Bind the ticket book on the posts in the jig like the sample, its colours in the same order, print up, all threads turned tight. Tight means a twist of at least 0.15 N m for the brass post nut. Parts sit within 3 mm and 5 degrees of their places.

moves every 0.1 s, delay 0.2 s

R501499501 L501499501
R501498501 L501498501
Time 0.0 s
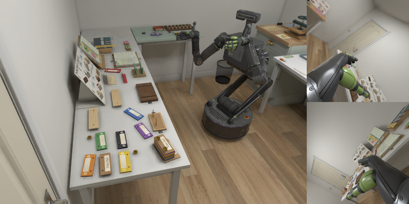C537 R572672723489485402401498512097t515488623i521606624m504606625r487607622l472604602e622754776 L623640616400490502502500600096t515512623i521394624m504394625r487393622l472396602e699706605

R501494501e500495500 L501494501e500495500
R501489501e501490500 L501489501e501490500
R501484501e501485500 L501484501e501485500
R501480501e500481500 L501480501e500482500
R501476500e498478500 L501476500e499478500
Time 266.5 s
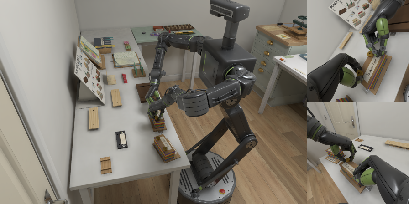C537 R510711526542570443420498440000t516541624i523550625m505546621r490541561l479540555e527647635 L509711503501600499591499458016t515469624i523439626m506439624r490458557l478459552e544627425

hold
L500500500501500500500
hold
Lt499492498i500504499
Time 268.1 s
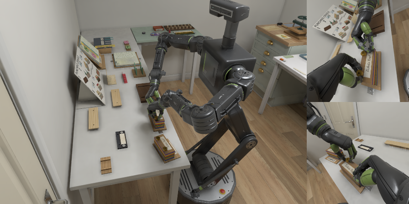C537 R510711526542570443420498440000t516540624i523550625m505546621r490541561l479540555e527647635 L509711503500600500574500433016t514469624i524439626m506439625r490458557l478459552e552643416

hold
hold
hold
L501500500499514499500e497487500
L502500501499528499500
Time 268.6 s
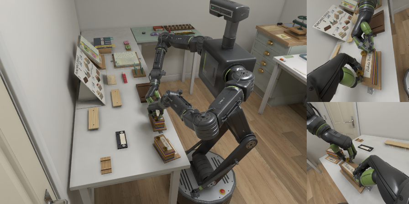C537 R510711526542570443420498440000t516540624i523550625m505546621r490541561l479540555e527647635 L509711502500600500574500433016t514469624i524438626m506438625r490458557l478459552e554648415

L502500501500533499500
L502500501501534499500
L501500501501533499500
L501499501501534499500e490502510
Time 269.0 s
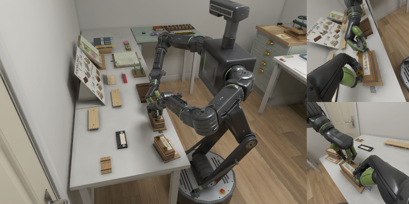C537 R510711526542570443420498440000t516540624i523550625m505546621r490541561l479540555e527647635 L509711502500600499549499413016t514469624i524439626m506438625r490458557l478459552e552642416

L502499501500536499500
L502499502501543500500
L502499502501549500500e478513527
Re497501497 L501498502501553499500t502492498
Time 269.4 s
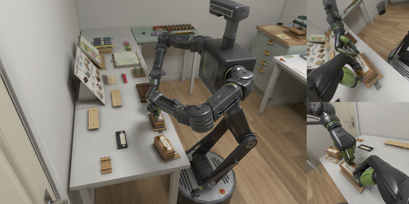C537 R510711526542570443420498440000t516540624i523550625m505546621r490541561l479540555e527647635 L509711502500600499502499400016t514469624i524439626m506438625r490458557l478459552e548643420

L501498502500555499500
L501498502500556499500e474501545
L501498502500557500500
L501498502500556500500e480495545
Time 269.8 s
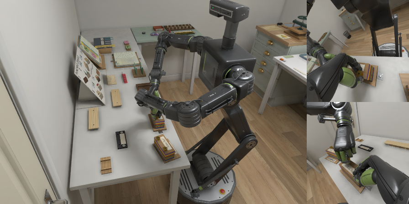C537 R510711526542570443420498440000t516540624i523550625m505546621r490541561l479540555e527646635 L509711502500600500433500426016t515471625i524440625m506439624r490458557l478459552e539647434

L501499502500552500500t499492498
L501498502499533500500t499497500i500501500m501500500
L501498501499513500500t499501500i500499500m500498500
Lt499502500i500497500m500495501
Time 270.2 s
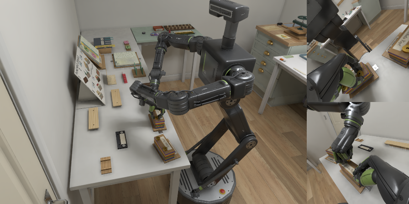C537 R510711527542570443420498440000t516540624i523550625m505546621r490541561l479540555e527646635 L509711503500600501400500504017t517472625i524440625m506441624r490458557l478459552e530646454

L500500500t499503499i500495499m499494500
Li500496500
Lm500498500
Lt499499500i500497500m500499501r500501504l500502502
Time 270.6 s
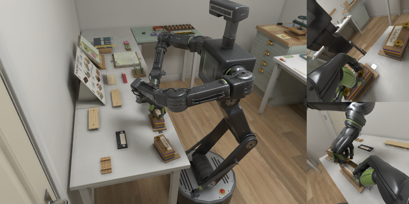C537 R510711527542570443420498440000t516541624i523550625m505546621r490541561l479540555e527646635 L509711503501600500400501510023t517475625i524437625m506436624r490458557l478459552e530646454

Lt499498500i500498500m501499501l500501504
L500499499m501499501
L499500498r500500502l500500503
Lm500499500r500500502
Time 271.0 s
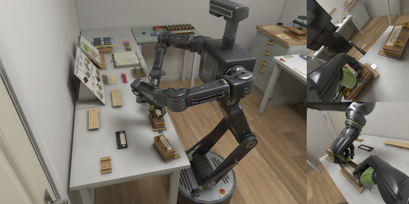C537 R510711527542570443420498440000t516541624i523550625m505546621r490541561l479540555e527646635 L509711503500600500400500509027t516475625i524433625m506434625r490459560l478460555e530646454

Lr500500502
L501499500r500500502l501500501
Lt499499500r500500502l501500501
Lr500500502
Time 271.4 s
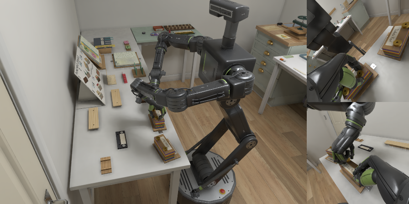C537 R510711527542570443420498440000t516541624i523550625m505546621r490541561l479540555e527646635 L509711503500600500400500509027t516474625i524433625m506433625r490459563l478460558e530646454

Ll500501501
L500499500500488500500r500501501e503498492
L500499500500468501500
L501499499500453501500
L501500499500448500500e518504459
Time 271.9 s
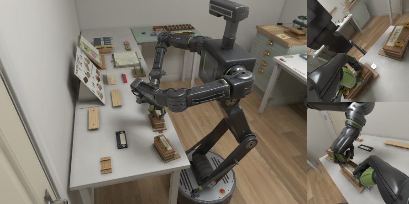C537 R510711527542570443420498440000t516541624i523550625m505546621r490541561l479540555e527646635 L509711503500600500400500503026t515474625i524433625m506433625r490460566l478461559e530645453

L501499499500447500500l501500500
L501499500500446501500e524498457
L501500501500446501500
L500500500500447501500e526493464
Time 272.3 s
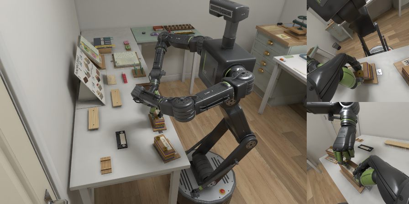C537 R510711527542570443420498440000t516541624i523550625m505546621r490541561l479540555e527646635 L509711503500600499432499427026t515474625i524433625m506433625r490460566l479461559e539646432

L500500500501452501500e522486471
L500499501501460501500e515478480
L500500500500465501500
L500500500499468501500
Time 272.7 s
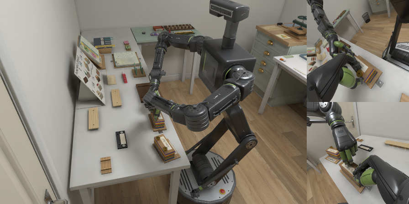C537 R510711527542570443420498440000t516541624i523550625m505546621r490541561l479540555e527646635 L509711503500600499492499400026t515474625i524433625m506433625r490460566l479461559e547643422

L500500500500470500500e501477499
L500500500500472500500
L500500500500473500500t501500500
L499500500500470501500
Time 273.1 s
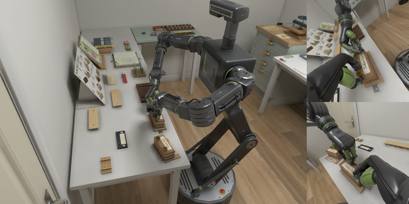C537 R510711527542570443420498440000t516541624i523550625m505546621r490541561l479540555e527646635 L509711503500600499539499408026t514474625i524433625m506433625r490460566l479461559e549633419

L499499500500464501500
L499499500500459502500
L499499500500454502500
L499498500501449502500
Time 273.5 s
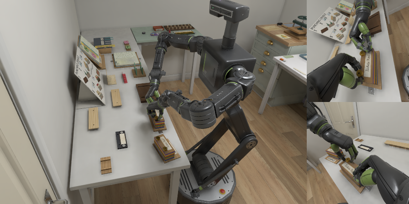C537 R510711527542570443420498440000t516541624i523550625m505546621r490541561l479540555e527646635 L509711503501600499575499433026t515474624i524433625m506433625r490460566l479461559e550638418

L499499499501446501500e477524533
L500499500500447501500t500497500i500502500m500502500
L501499500499462501500t500495500i500505500m500505500
L501499500499484500500t500499500i500505500
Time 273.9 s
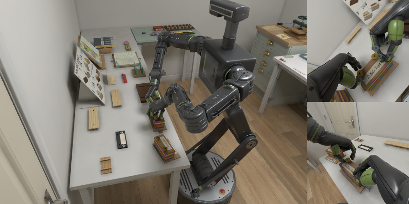C537 R510711527542571443420498440000t516541624i523550625m505546621r490541561l479540555e527646635 L509711503500600501600500500026t515474625i524433625m506433625r490460566l479461559e544649427

Li500505500m500505500
L500500499i500505500m500505500
Li500505500m500505500
Li500501500m500505500
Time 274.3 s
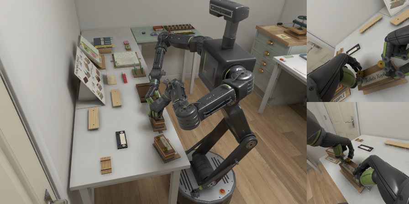C537 R510711527542570443420498440000t516541624i523550625m505546621r490541561l479540555e527646635 L509711503500600500594500533020t515473625i524438625m506438625r490460566l479461559e540654435

Lt500493499i499502499m500501499
Lt501490498i499503499m500501499r500500497l500500498
Lt500492498
Lm500502499r500500497l501500497
Lt500494499r500500497
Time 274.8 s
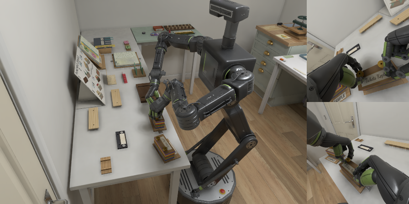C537 R510711527542570443420498440000t516541624i523550625m505546621r490541561l479540555e527646635 L509711503500600500594500533017t515472625i524440626m506440626r490460564l479461558e539654435

L501500501l501499498
hold
Lr500499498l500499499
Lt501493498i499504498m500504498l500499499
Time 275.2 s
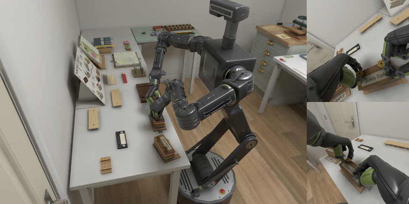C537 R510711527542570443420498440000t516541624i523550625m505546621r490541561l479540555e527646635 L509711503500600500594500533017t515472625i524440626m506440626r490460561l479460555e539654435

Li499505498l500499498
L501500500500506500500r500499498
L500500500500527499500e511486478
L500500501500547499500l500500499
L501500500500555499500r500499499e525476463
L501500500500554499500
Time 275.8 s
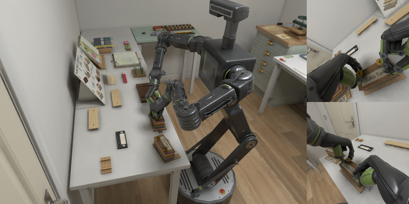C537 R510711527542570443420498440000t516541624i523550625m505546621r490541561l479540555e527646635 L509711503501600500599499517016t515472624i524440625m507440625r490459559l479459553e541652431

L501500500500548499500e515473480
L502501501501543499500e504465492
L502500501501538499500
L502500500501531499500
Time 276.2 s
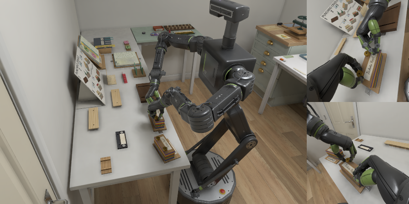C537 R510711527542570443420498440000t516541624i523550625m505546621r490541561l479540555e527646635 L509711503501600499582499443016t516471624i524440625m507440625r490458558l478459552e549641419

L502500500500526499500
L502500500500524500500
L502500501500524500500e499512500
L502499501500528499500
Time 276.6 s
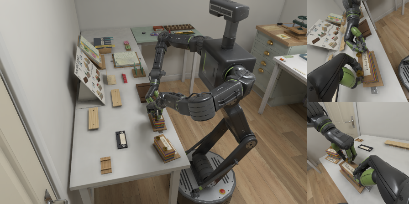C537 R510711527542570443420498440000t516541624i523550625m505546621r490541561l479540555e527646635 L509711503500600499547499412016t516471624i524441625m507440625r490458558l478459552e548628420

L502499500501533499500t499493498i500503499
L502499501501535499500
L502499501501541499500
L502498500501549500500t499495499i500501500m500503499e480515526
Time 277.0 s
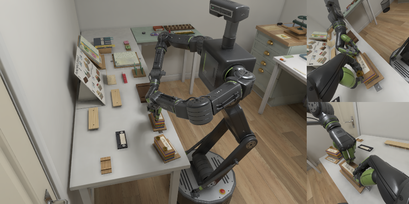C537 R510711527542570443420498440000t516541624i523550625m505546621r490541561l479540555e527646635 L509711503500600499508499400016t515472624i524441625m507440625r490458558l478459552e547636421

L501498500501554500500t500494499r500500501l501500501
L500498501500555500500t500493499e472504544
L500498501500556500500t500491498i499502499m499504498
L500499501500556500500t499491498m499503499r500500499l500500499e477499548
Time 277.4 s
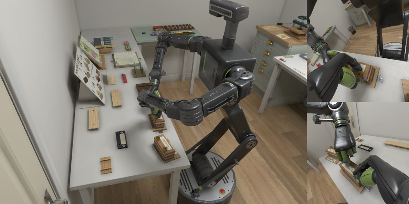C537 R510711527542570443420498440000t516541624i523550625m505546621r490541561l479540555e527646635 L509711503500600500443500418017t515472624i524442625m507440625r490458558l478459553e540643431

L500499501499556500500
R504513503 L500498501499557500500t497491498e486493542
L500499501499544500500t499496499i500501500m500501500
L500499501499522500500t500501500i500501500m500499500r500500501l500500501
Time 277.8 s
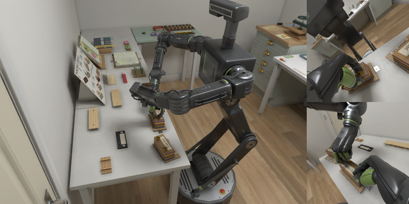C537 R510711527542570443420498440000t516540624i523550625m505546621r490541561l479540555e527646635 L509711503500600501401500486016t517472625i524441625m506441625r490458558l479459552e531643450

L500499500499507501500t500502500i500499500m500497500
Lt500504500i500497499m500495500
hold
Lt500502500m500497500
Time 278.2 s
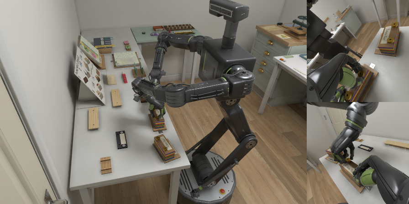C537 R510711527542570442420498440000t516541624i523550625m505546621r490541561l479540555e527646635 L509711503501600500404501527019t517474625i524440626m506441625r490458558l478459553e529642458

Lt499498500i500496501m500496501r500500502l501501502
Lr500500503l501502503
Li500497500r499500504l500502503
Lm501499500l500501503
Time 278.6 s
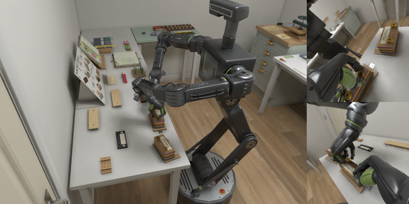C537 R510711527542570442420498440000t516541624i523550625m505546621r490541561l479540555e527646635 L509711503500600499404500527026t516476625i524435625m506435625r490458560l479460554e529642458

Lt499499500r500500502
Lm500499500r500500502l501500502
hold
Lr500501501l500500501
Lr500501501
L500500498
L500500497500496500500r500501501
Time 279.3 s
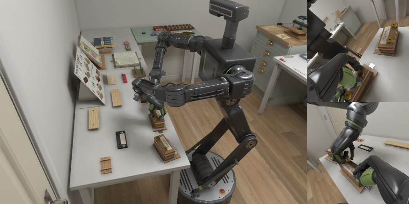C537 R510711527542570443420498440000t516541624i523550625m505546621r490541561l479540555e527646635 L509711503500600499404500527026t515474625i524433625m506433626r490459565l479461559e529642458

L500500498500479500500
L500500500500461501500e507503476
L501500499500452501500
L501499499500450500500e514503463
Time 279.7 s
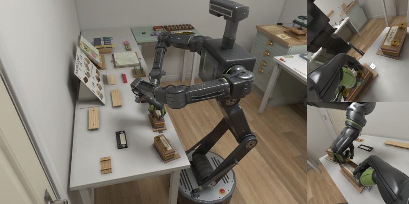C537 R510711527542570442420498440000t516541624i523550625m505546621r490541561l479540555e527646635 L509711503500600499400500505026t515474625i524433625m506433626r490460566l478461559e529643456

L501499500501449500500
L501499500501450501500e521497458
L501500500500450501500
L501499500500450501500
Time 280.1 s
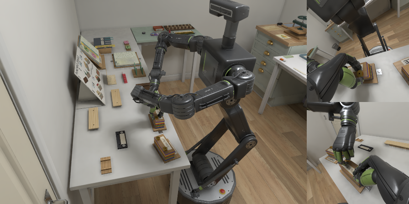C537 R510711527542570442420498440000t516541624i523550625m505545621r490541561l479540555e527646635 L509711502500600499429499429026t515474625i524433625m506433626r490460566l478461559e537643436

L500500500500450501500e523487468
L500500500500451501500
Re499504498 L500500500500460500500e512474486
L501500501500471500500
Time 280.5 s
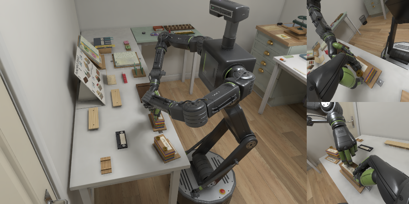C537 R510711527542570443420498440000t516541624i523550625m505546621r490541561l479540555e527646635 L508711502500600499496499400026t515474625i524433625m506433626r490460566l478461559e546638422

L499500500500475501500
L499500500500476501500
L500500499500476500500e501486501
L501500500500476500500t501500500e503502497
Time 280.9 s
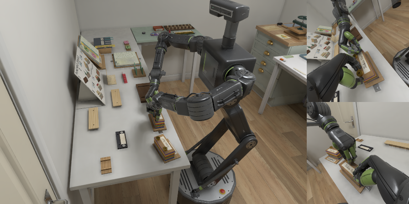C537 R510711527542570443420498440000t516541624i523550625m505546621r490541561l479540555e527646635 L508711502500600499531499405026t514474625i524433625m506433626r490460566l478461559e547630421

L500500500500476501500
L499500499500476501500
L499499500500471501500t502498499
L499499500500462501500i499499501
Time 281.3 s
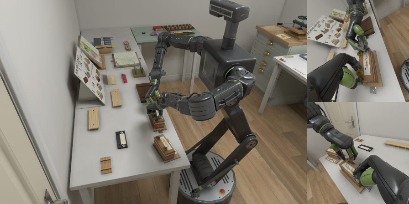C537 R510711527542570443420498440000t516541624i523550625m505546621r490541561l479540555e527646635 L509711502500600499561499421028t514475625i524433625m506433626r490460566l478461559e548629420

L499499500500454501500t503496499
L499498501501450501500t505495499e483527522
L500498503501449501500t508494499
L500498504500449501500t511492500e473520540
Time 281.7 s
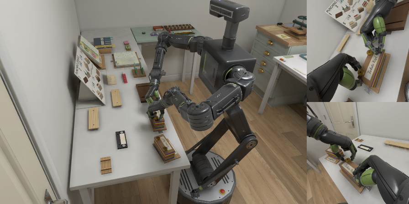C537 R510711527541571443420498440000t516540624i523550625m505545621r490541561l479540555e527646635 L509712501501600499594499467030t509478624i523432626m506433626r490460566l478461559e548640420

L501500501499457501500t501496501i500507500m500506500
L501499500499476501500t499502501
Li500507500m500506500
L500500499i500507499m500506499
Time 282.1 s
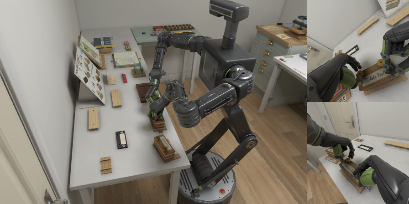C537 R510711527542570442420498440000t516541624i523550625m505546621r490541561l479540555e527646635 L509711503499600500595500531022t516473625i523436626m506436626r490460566l478461559e539649433

Li500507499m500506499
Li500501500m500505500
Lm500504500
Lt500494499i500503499m500500499
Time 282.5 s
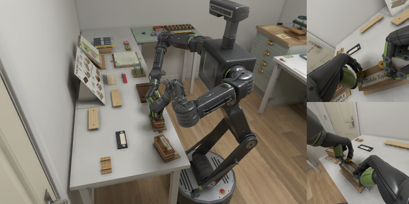C537 R510711527542570443420498440000t516541624i523550625m505546621r490541561l479540555e527646635 L508711502500600500594501534018t516476625i524442626m506443625r490460566l478461559e538650435

Lt500490498i499506498m500502498r500499498l500499499
L502500501t500491498i499505498m500501498r500500498l501499499
L503500502t500495499i499500499m500498500r500500499
L503499503i500504499m500501500r500500501l500500501
Lt500492498i499507498m500505498r500500499l500500499
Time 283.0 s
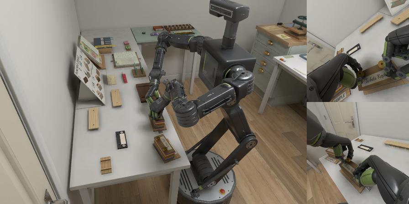C537 R510711527542570443420498440000t516541624i523550625m505546621r490541561l479540555e527646635 L509711502500600499594500534016t515473624i524441626m506442625r490460564l479461558e538650435

Lt501490498i498510497m500508497r500500497l500500497
Lt501489498i498510497m500509497
L502500502500508499500r500500497l501499498
L502500501500527499500r500500497l501499498
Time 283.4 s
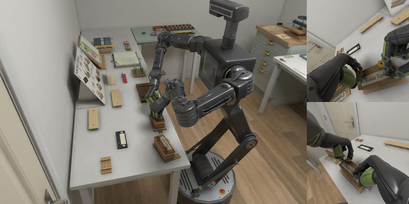C537 R510711527542570443420498440000t516541624i523550625m505545621r490541561l479540555e527646635 L509711503500600499594501534015t515471624i524440626m506441625r490460563l479460556e538650436

L502500501500543499500m499507496l501499498e520482465
L503501501500550499500m499508496r500499497l500500498e523477465
L503501501500551499500
L504501500500551498500r500499498l500500498e518473478
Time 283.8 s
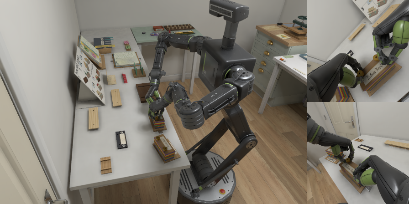C537 R510711527542570442420498440000t516541624i523550625m505545621r490541561l479540555e527646635 L509711503500600499600500491015t515471625i525441626m506442625r490460560l479459554e542646428

Re499505498 L504501500501543498500e510472488
L503501500501525499500
Lt502490497m500507497r499499499l500499499
hold
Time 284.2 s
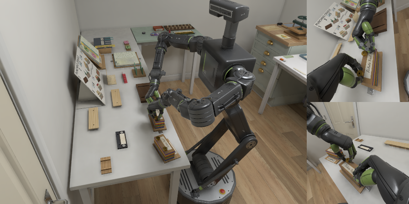C537 R510711527542570442420498440000t516541624i523550625m505545621r490541561l479540555e527646635 L509711503500600499574499432015t515471625i525441626m506441625r490459557l479459552e549635419

hold
hold
Re499504498 Le505515495
Le508526493
Le509530494
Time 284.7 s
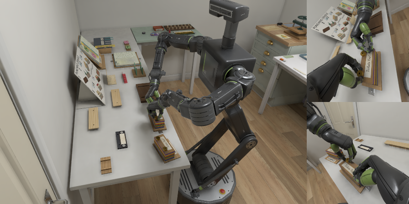C537 R510711527542570442420498440000t516541624i523550625m505546621r490541561l479540555e527646635 L509711503500600499571500430015t515471624i525441626m506441625r490458556l478458551e549634419

Lm500508497r500499499e509528495
Le510530496
Le509529499
L504501499e508520498
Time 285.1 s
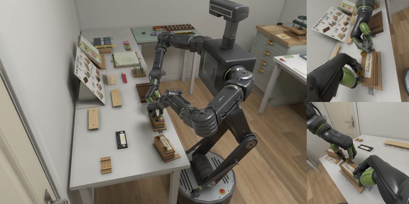C537 R510711527542570442420498440000t516541624i523550625m505546621r490541561l479540555e527646635 L509711503500600500572500430015t515471624i525441626m506441625r490457556l478458551e554648416

Le504509499
hold
hold
L504501500500515499500e496481499
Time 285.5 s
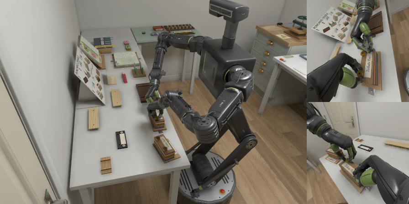C537 R510711527542570442420498440000t516541624i523550625m505545621r490541561l479540555e527646635 L509711503499600500572500430015t515470624i525441626m506441626r490457556l478458551e555653416

L505502500500529498500e490461500
L505501499500534498500e487459505
L505501499500533498500t504490498i498510497e489475507
L504501499500532499500
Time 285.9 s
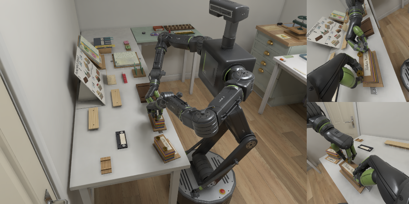C537 R510711527542570442420498440000t516541624i523550625m505545621r490541561l479540555e527646635 L509711503500600500551500414015t515470624i525441626m506441626r490457556l478458551e553645416

L504500498500533499500
L504500498500538499500
L504500498500543498500
L503500498500547498500
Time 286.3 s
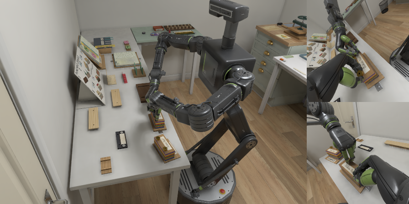C537 R510711527542570442420498440000t516541624i523550625m505546621r490541561l479540555e527646635 L508711503499600499505499400015t516471625i525441626m506441626r490457556l478458551e549641419

L503500498500549499500e476506532
L502499497500551499500i498508497m500509495
L501499497500551499500
L500499497500550499500e478497541
